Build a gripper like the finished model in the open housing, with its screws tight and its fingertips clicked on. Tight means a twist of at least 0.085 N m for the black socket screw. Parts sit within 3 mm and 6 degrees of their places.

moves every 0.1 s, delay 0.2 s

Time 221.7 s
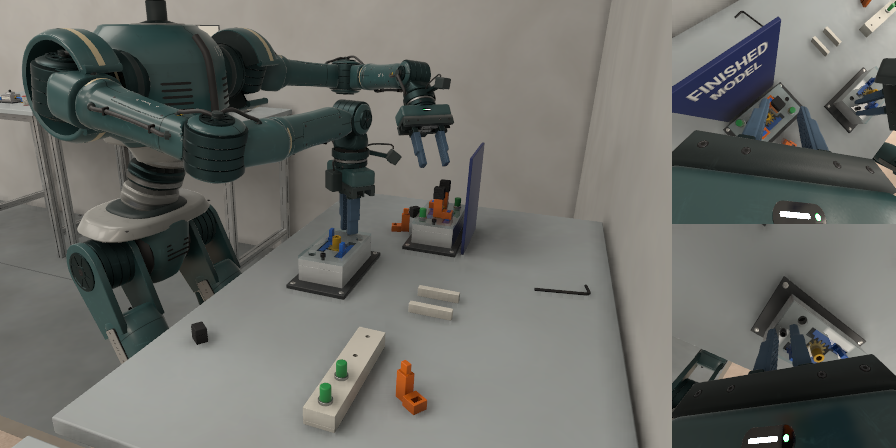C520 R505593498500600500552500415018e456540441 L550566527518576438404500472040e503532625

R500499500501447500500
R500500500500447500500
R500500500500446500500
R500500500500446500500
R500500500500447501500
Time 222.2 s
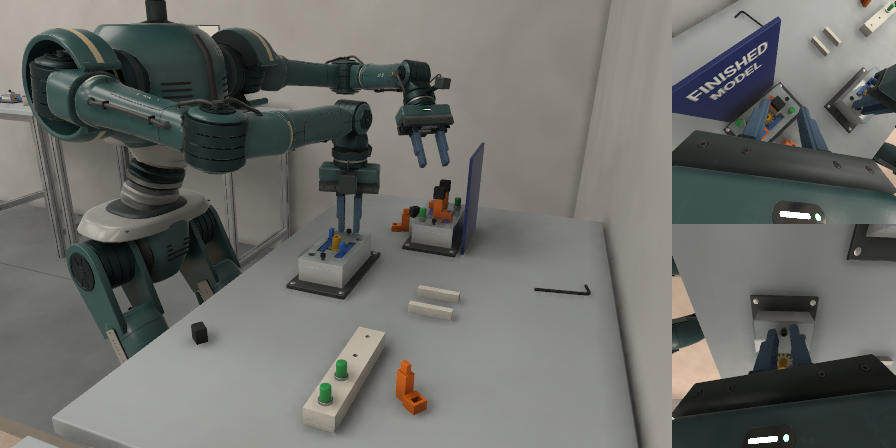C520 R505593498500600500600500507018e457536440 L550566527518576438404500472040e503532625

R500500500500447501500
R500500500501447500500
R500500500501447500500
R500500500500447500500
R500500500500447500500
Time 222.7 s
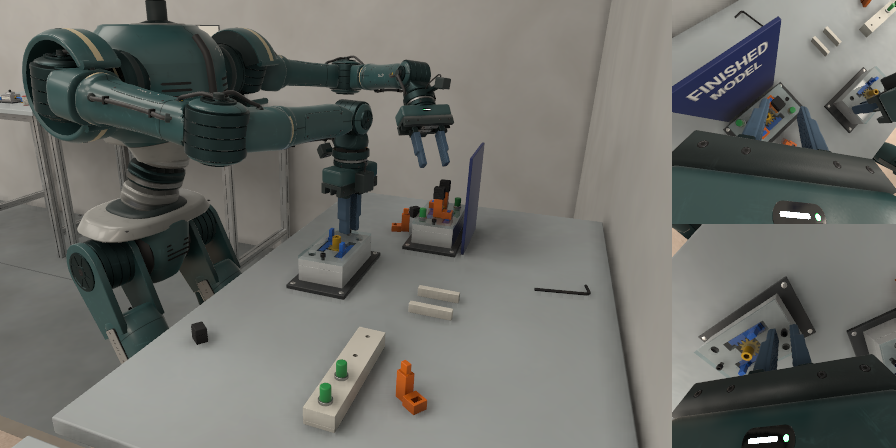C520 R505593498500600500549500587018e457534440 L550566527518576438404500472040e503532625

R500500500500454501482
R500500500500490500500
R500500500500530500500
R500500499500550500500
R500500499499554500500
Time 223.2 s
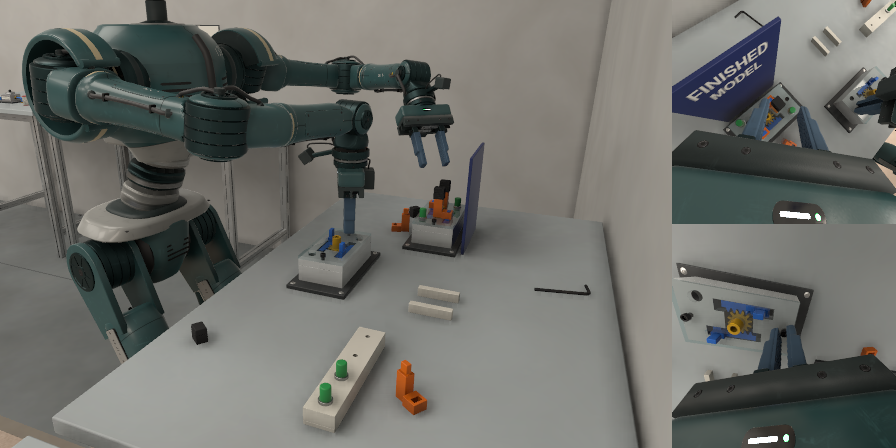C520 R505593498500600500505500600009e458532440 L550566527518576438404500472040e503532625

R500500499499554500500e499507500
R500500500500551500500
R500500499500538500500
R500500499500525500500
R500500499500519500500
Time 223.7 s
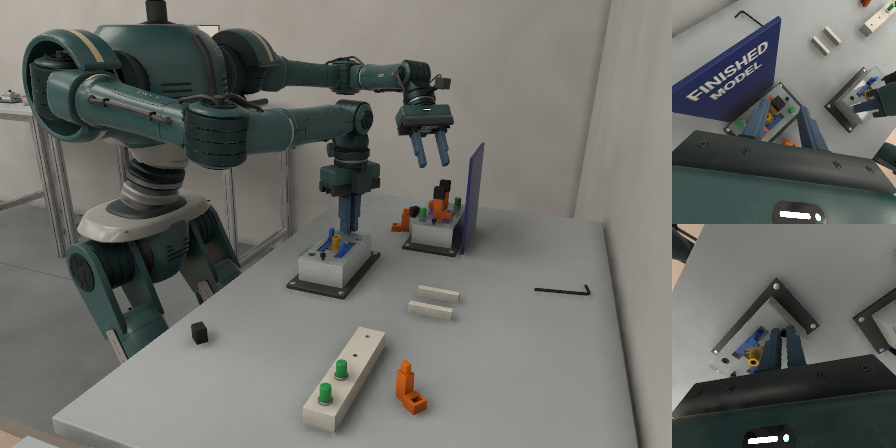C520 R505593498499600500584500554009e457535440 L550566527518576438404500472040e503533625

R500500499499518499500
R500500499499517499500
R500500499500520500500
R500499499500532500500
R500499499499545500500
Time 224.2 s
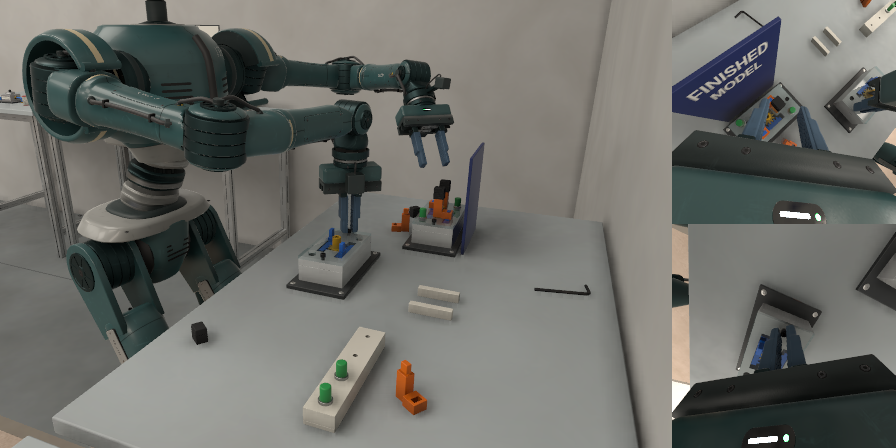C520 R505593498500600501599500516009e457536440 L550566527518576438404500472040e503533625

R500499499499551500500
R500499499499553500500
R500499499500554500500
R500499499499553499500
R500499499499553499500
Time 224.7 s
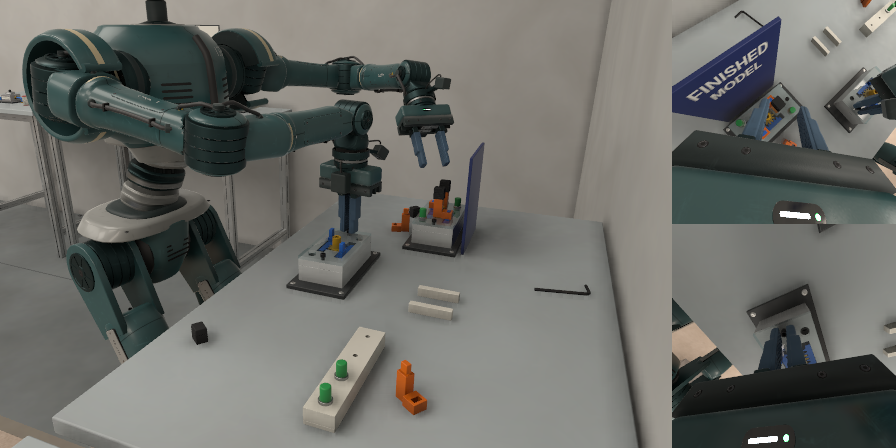C520 R505594498500600501573501431009e457538440 L550566527518576438404500472040e503533625

R500499499499553500500
R500499499500553500500e499509502
R500499499500553500500
R500499499500553500500
R500500499499553500500
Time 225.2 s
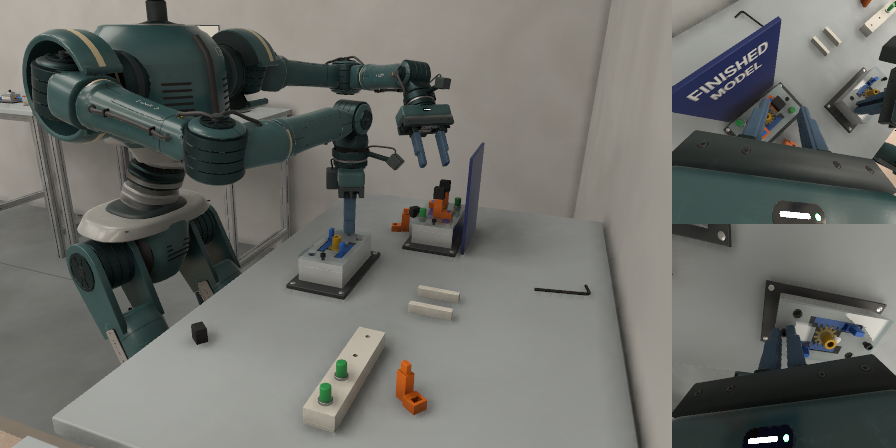C520 R505593498500600500493500400009e456541441 L550566527518576438404500472040e503533625

R500500499499553500500
R500500500499553500500
R500500500499554500500
R500500500500480500500
R500500500501457500500
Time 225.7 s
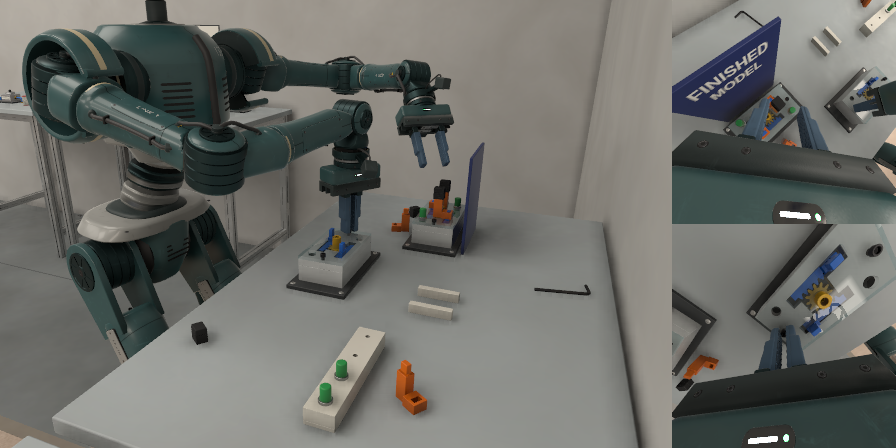C520 R505593498500600500413500451009e456545442 L550566527518576438404500472040e503532625

R500500500
hold
hold
R500500500500523500500
R500500500500542500500
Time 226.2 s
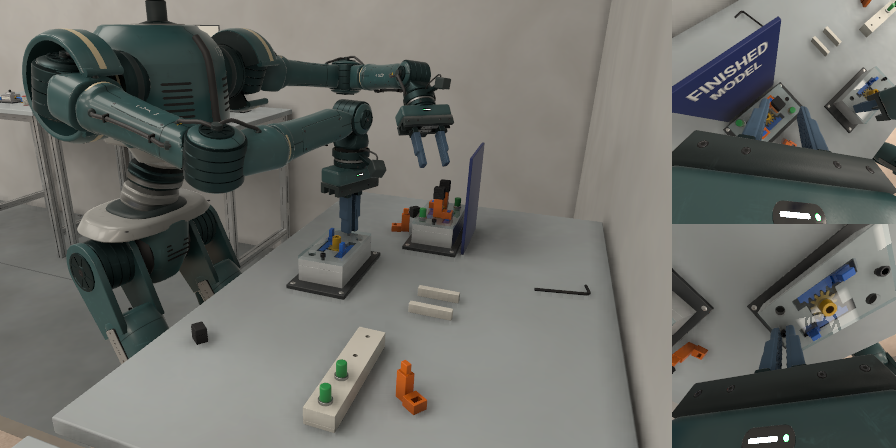C520 R506593498500600500430500429008e456544441 L550566527518576438404500472040e503532625

R500500500500532500500
hold
R500500501500502500500
hold
hold
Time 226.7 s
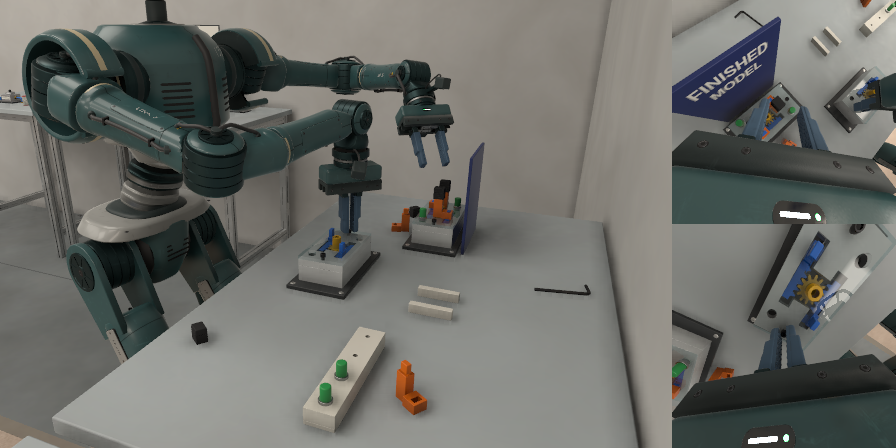C520 R505593497500600500407500463009e456545442 L550566527518576438404500472040e503532625

R500500501500500500510
hold
hold
R500500499
hold
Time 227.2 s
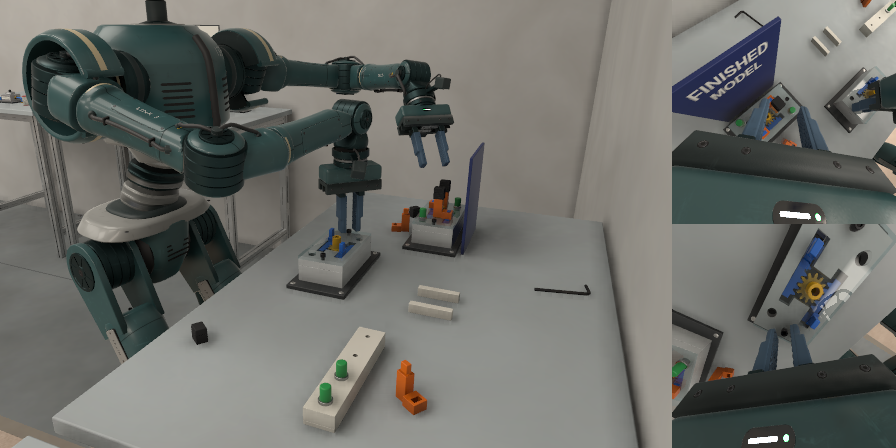C520 R505593498500600500407500463019e456545442 L550566527518576438404500472040e503532625

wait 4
R500501500
hold
hold
hold
R500496500
R500491498499499500513
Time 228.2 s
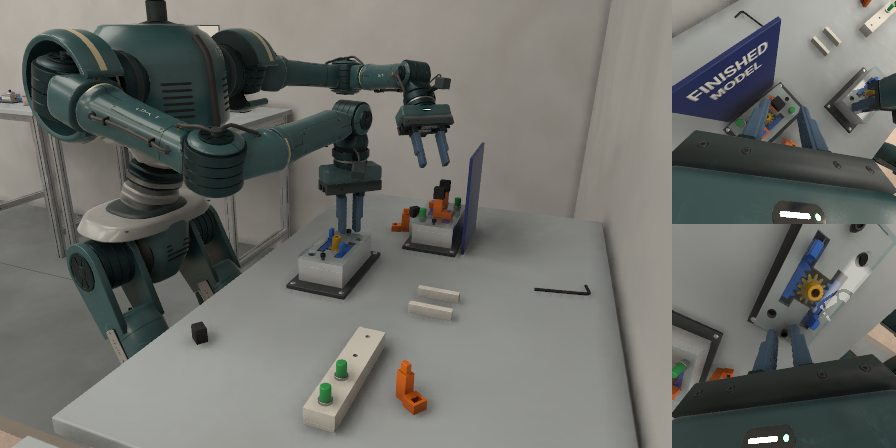C520 R505594498500600500407500463019e456545442 L550566527518576438404500472040e503532625

R498481488497497499500
R496475476494494497500
R495478461492492496500e490478474
R493486450490491496500e483475466
R492493444490490495500
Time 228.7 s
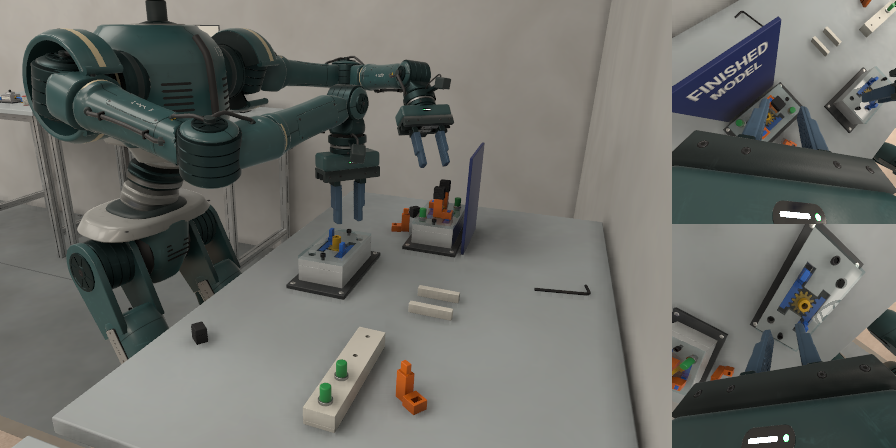C520 R504585490504600494410501457032e455541438 L550566527518576438404500472040e503532625

R492497443491490495500
R492499443491490495500
R493500444491490494500
R493500444491490494500
R492499444491490494500
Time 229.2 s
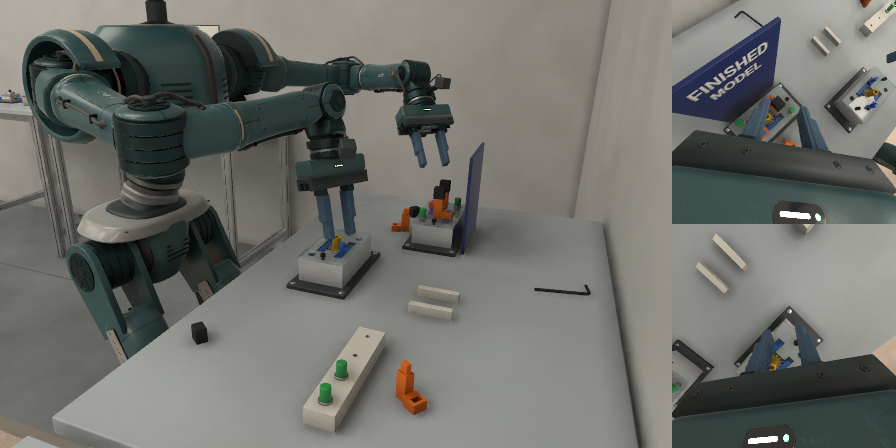C520 R501582460516596479419501441032e442533419 L550566527518576438404500472040e503533625

R492499445492491493500
R493499445492491492500
R493499445492490492500
R493499445493490493500
R494501446493490492500
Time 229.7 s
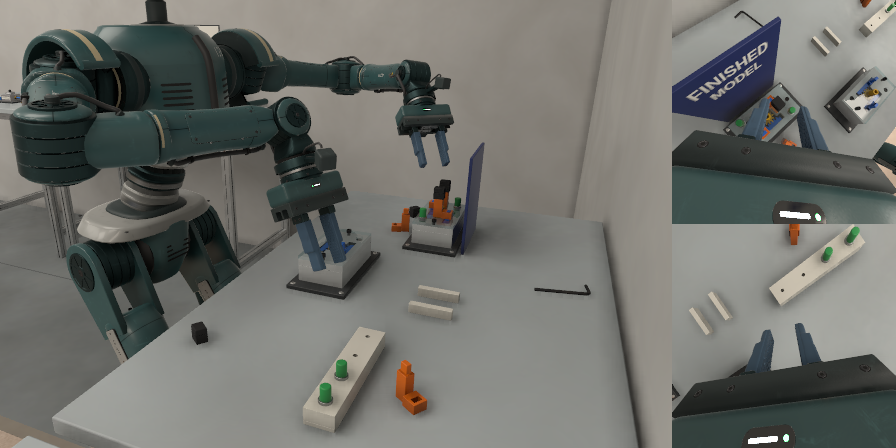C520 R497582427536588468433500426032e415531402 L550566527518576438404500472040e503533625

R495504447493491491500
R498508453494491492500
R501512461495492493500
R504515474497495495500
R505514486498497497500
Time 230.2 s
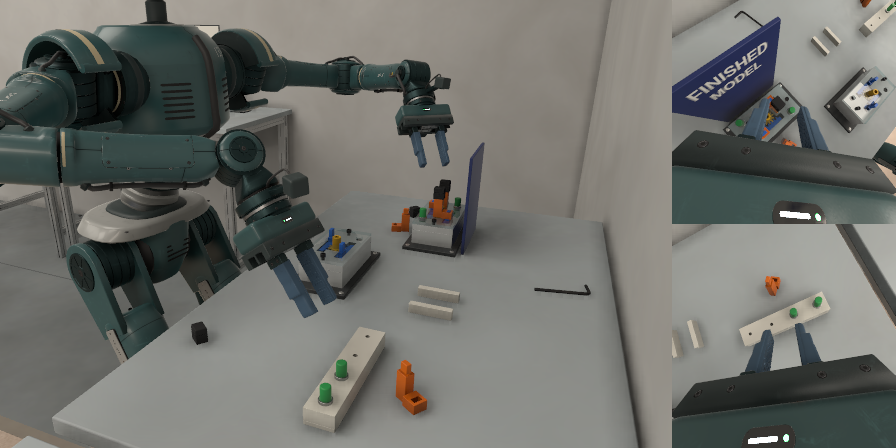C520 R495584402552578466446500416032e397532398 L550566527518576438404500472040e503533625

R504508494
R501503499
hold
hold
hold
hold
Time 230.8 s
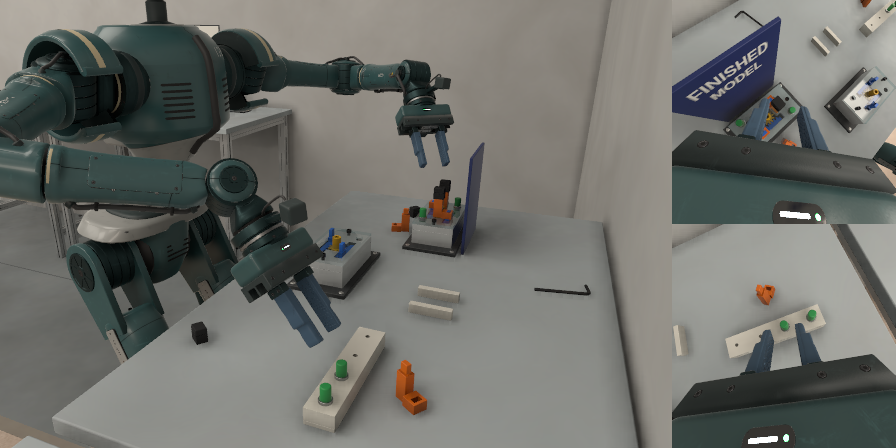C520 R497589397556576466449500414032e394534398 L550566527518576438404500472040e503533625

R501500500
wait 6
R503505498
R506511496
R508515496
R509516495
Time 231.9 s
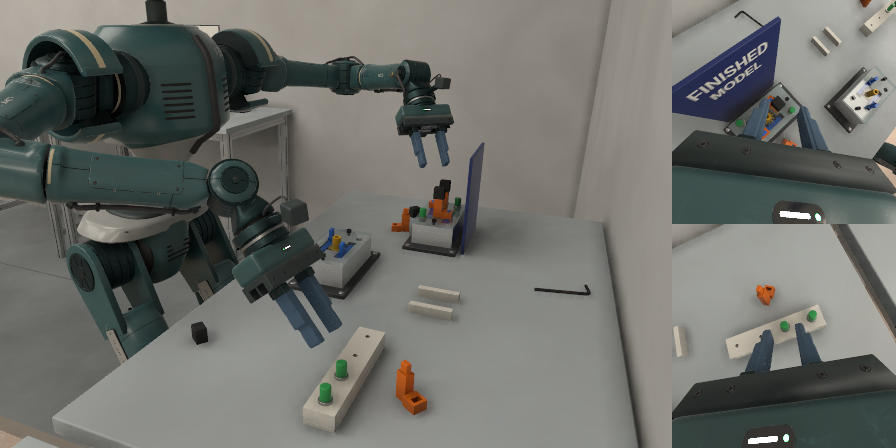C520 R497589397556575466449500414032e395534398 L550566527518576438404500472040e503533625

R509514495
R508513496
R505510497
R503506498
hold
